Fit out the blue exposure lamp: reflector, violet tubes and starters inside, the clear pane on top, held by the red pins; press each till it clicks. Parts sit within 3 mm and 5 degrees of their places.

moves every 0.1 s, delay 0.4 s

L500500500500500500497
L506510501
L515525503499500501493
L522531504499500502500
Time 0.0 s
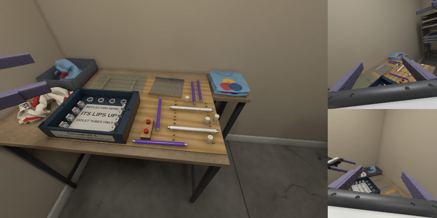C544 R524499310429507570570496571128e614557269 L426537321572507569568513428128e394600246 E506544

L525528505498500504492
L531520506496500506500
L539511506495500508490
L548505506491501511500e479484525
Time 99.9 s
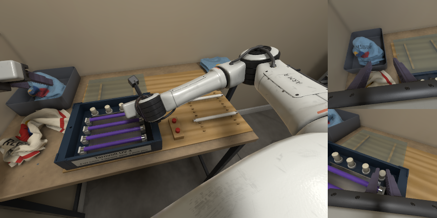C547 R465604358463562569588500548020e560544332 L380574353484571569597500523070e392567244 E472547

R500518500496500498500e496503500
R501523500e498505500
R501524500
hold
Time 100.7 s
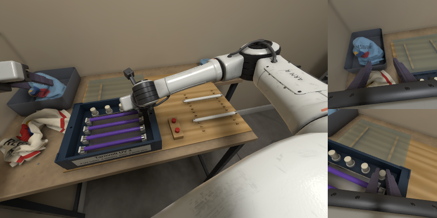C546 R464606360468573561588500547020e557541333 L380574354484570569597500523070e391568245 E472547

R500500499498500499500
hold
hold
hold
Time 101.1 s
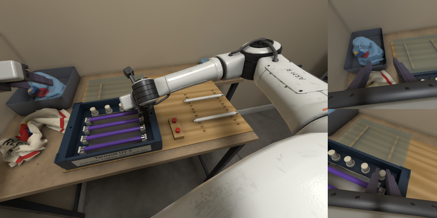C547 R464606359469574559588500547020e558540332 L380574353484571569597500523070e392567244 E472547

hold
hold
R500485501 L506501510500500499500
R500470505500501501508 L512502521501500498500
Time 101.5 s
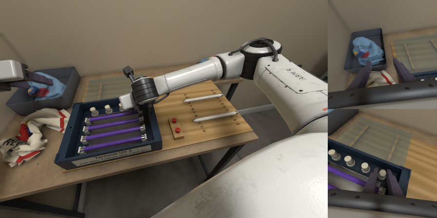C547 R464606359469575558588500547028e558540332 L380574353484571569597500523070e392567244 E472547

R501460517500503502500 L518505531501500497500
R502459531499505503532e504479499 L520508537501500496500
R502468545499508504500 L523512541501500495500
R502480556500510505519 L524516541501500495500
R502494560501510506500 L523522539501500496500
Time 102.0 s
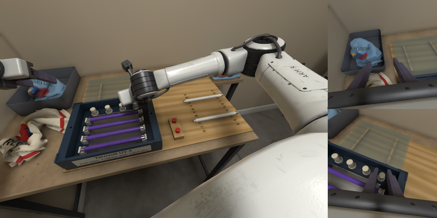C547 R464595362469575559589501545029e559536332 L385575361486571569597497523070e396565250 E472547

R502505559501510506500 L520528535502500497500e522489519
R502519553502509505500 L515533528502500497500
R501530543502508505500 L510536521
R501537526 L507536512501500499500
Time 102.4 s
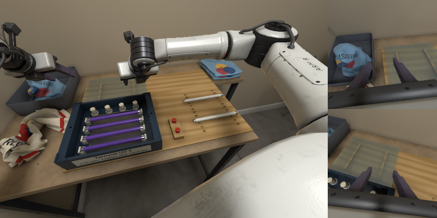C547 R465585385472573562594508533070e559532332 L395582379491571570597490523070e407560261 E472547

R501534511501502501500 L503530505
R500521502 L500518501
hold
hold
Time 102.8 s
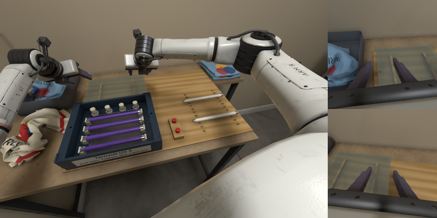C547 R466594402474571566596514523070e553540332 L400595388493570571597487522070e415558266 E472547

hold
R499510499e498500500 L500509499500500499500
R498518499500499500500 L501517499
R498520500 L501521500
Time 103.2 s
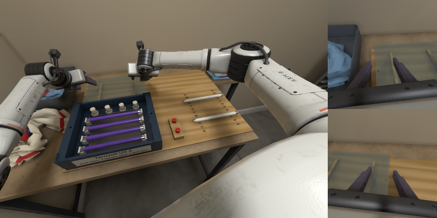C547 R466601404475570567597514522070e553543332 L400602389493570571597486522070e416559266 E472547

R498518500 L503517501
R495512498 L506511500
R492504498 L508504502
R489500497 L511500503
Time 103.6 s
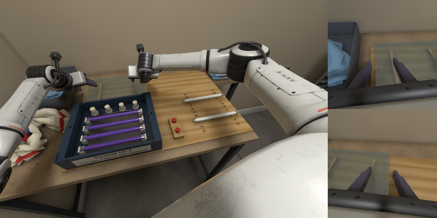C547 R466607404474570566596514523070e552544332 L400607388494570571596486522070e417561266 E472547

R488500497 L513499503
R487499496 L513499503
R487499495500498502500
hold
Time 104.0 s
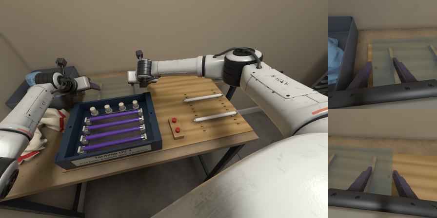C547 R464610403475570567597513522071e548546332 L402610389494570571596486523071e419561267 E472547

hold
R488484494 L512484503
R488469494 L512469503
R488457494 L512456504
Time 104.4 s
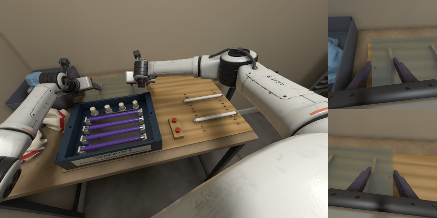C547 R463610404478570568597511521072e547546332 L403610389491570571596488524072e419562267 E472547

R488456491 L513455501
R491464483 L515462492
R494475470e513486501 L518474479e478514483
R497483457e517489500 L522484466e473524474
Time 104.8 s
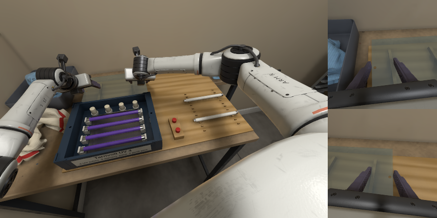C547 R463603403478570567597511521072e548541332 L403603388491571570596488524072e417559267 E472547

R500487449e517493500 L524488457
R501492445 L525493453
R501494445 L525494453
R501496445e508497499 L526496453
